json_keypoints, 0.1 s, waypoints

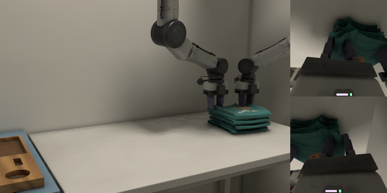R 151 -241 86, 0 0 -100, -7 -100 0, 30. L 168 -81 90, 0 0 -100, -7 -100 0, 34. Base. Camera -984 816 385, 89 -43 -18, -43 -90 0
{"right": {"points": [150.9, -241.5, 205.6, 152.8, -216.2, 85.7, 149.3, -265.8, 85.5]}, "left": {"points": [168.6, -81.3, 209.5, 166.7, -108.2, 89.5, 170.2, -54.6, 89.5]}, "base": [0.0, 0.0, 0.000]}

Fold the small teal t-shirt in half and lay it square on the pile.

{"right": {"points": [151.3, -240.9, 204.7, 152.5, -219.3, 84.6, 149.4, -263.0, 84.7]}, "left": {"points": [168.7, -81.4, 210.2, 166.9, -106.0, 90.0, 169.7, -55.5, 90.3]}, "base": [0.0, 0.5, 0.000]}
